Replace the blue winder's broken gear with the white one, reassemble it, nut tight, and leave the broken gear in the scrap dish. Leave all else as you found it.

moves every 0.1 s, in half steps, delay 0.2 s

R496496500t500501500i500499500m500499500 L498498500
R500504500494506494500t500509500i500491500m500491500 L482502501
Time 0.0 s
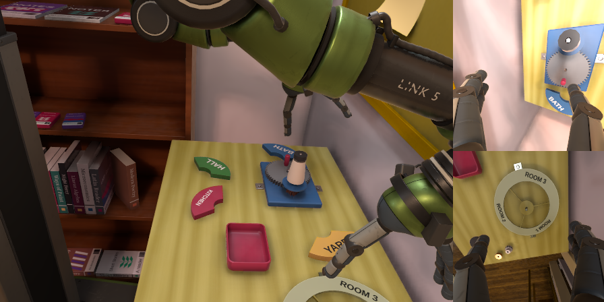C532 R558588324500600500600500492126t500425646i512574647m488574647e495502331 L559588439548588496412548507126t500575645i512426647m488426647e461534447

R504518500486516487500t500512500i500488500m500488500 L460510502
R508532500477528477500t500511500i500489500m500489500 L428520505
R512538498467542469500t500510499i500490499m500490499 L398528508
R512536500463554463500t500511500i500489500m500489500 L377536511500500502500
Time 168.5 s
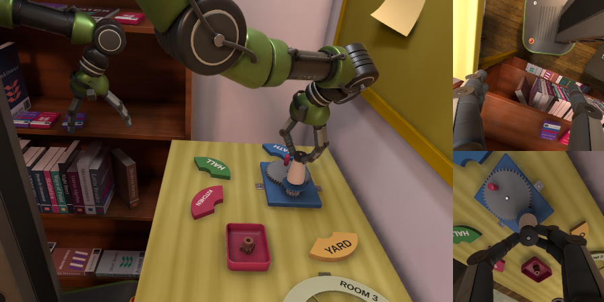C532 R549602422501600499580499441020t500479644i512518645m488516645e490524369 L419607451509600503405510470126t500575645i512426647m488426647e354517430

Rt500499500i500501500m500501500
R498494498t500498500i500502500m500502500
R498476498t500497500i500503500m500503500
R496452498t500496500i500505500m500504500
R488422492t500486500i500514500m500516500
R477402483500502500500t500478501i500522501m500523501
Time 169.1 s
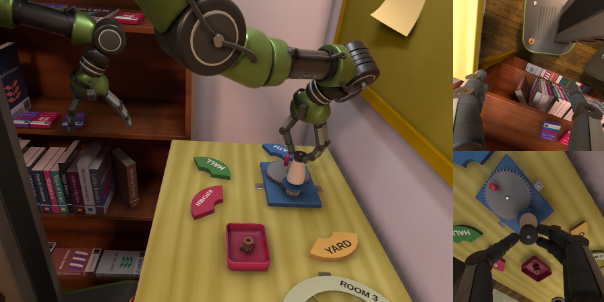C532 R549600422500600500580499441027t500476644i512521646m488520646e490525369 L419607451509600503405510470126t500575645i512426647m488426647e354517430

R457400466500514500500t500482501i500520501m500521501
R438412452500526502500i500513500m500514500
R428434445500532502500
R432452447500530502500
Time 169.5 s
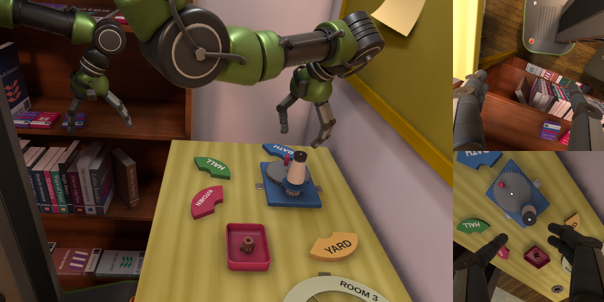C532 R545586419501600500578499438068t500456646i512542647m488541647e485528366 L419607451509600503405510470126t500575645i512426647m488426647e354517430

R449472462500522502500t500499500
hold
R488494492
hold
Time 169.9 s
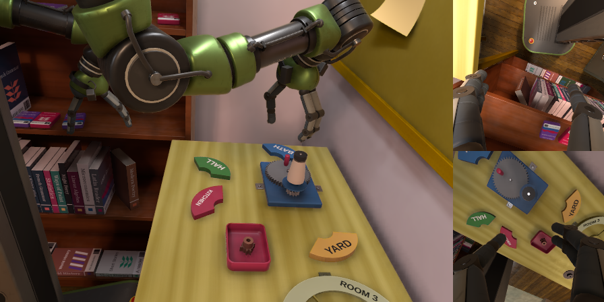C532 R535578411500600500568500427074t500454646i512545647m488546646e473534358 L419607451509600503405510470126t500575645i512426647m488426647e355517430

hold
hold
hold
hold
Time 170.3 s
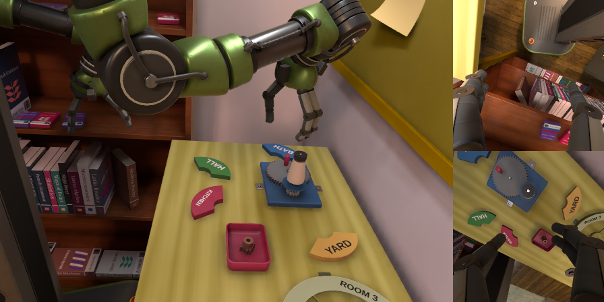C532 R535578411500600500567500426074t500454646i512545647m488546646e472535357 L419607451509600503405510470126t500575645i512426647m488426647e355517430

hold
hold
hold
hold
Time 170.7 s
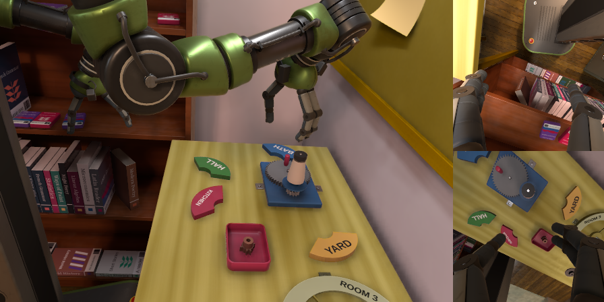C532 R535578411500600500567500426074t500454646i512545647m488546646e472535358 L419607451509600503405510470126t500575645i512426647m488426647e355517430

hold
hold
hold
hold
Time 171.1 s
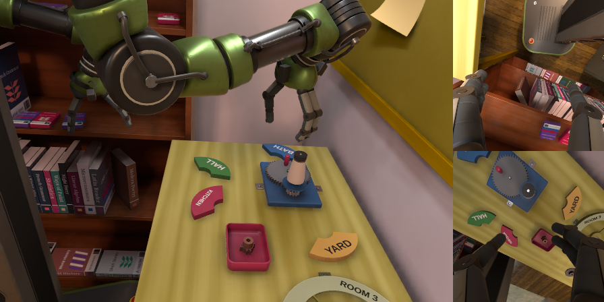C532 R535578411500600500567500426074t500454646i512545647m488546646e472535358 L419607451509600503405510470126t500575645i512426647m488426647e355517430

done
